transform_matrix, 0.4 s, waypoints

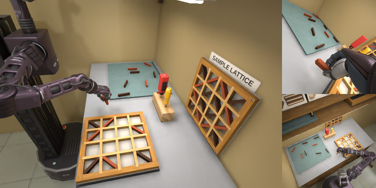R 396 -246 92, 8 7 -99, 92 38 10, 8, tips 12 29 105, 20 50 105, 5 49 106, -9 35 48, -18 35 44. Base. Camera 440 -889 614, 19 77 -61, 98 -21 5
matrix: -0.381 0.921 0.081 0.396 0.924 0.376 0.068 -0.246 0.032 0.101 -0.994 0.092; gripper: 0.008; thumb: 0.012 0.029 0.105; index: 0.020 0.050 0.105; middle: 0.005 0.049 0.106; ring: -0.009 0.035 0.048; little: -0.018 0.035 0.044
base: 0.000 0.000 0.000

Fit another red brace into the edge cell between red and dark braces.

matrix: -0.587 0.801 0.121 0.354 0.808 0.570 0.147 -0.408 0.048 0.184 -0.982 0.091; gripper: 0.000; thumb: 0.013 0.037 0.102; index: 0.019 0.046 0.104; middle: 0.005 0.046 0.104; little: -0.018 0.034 0.044
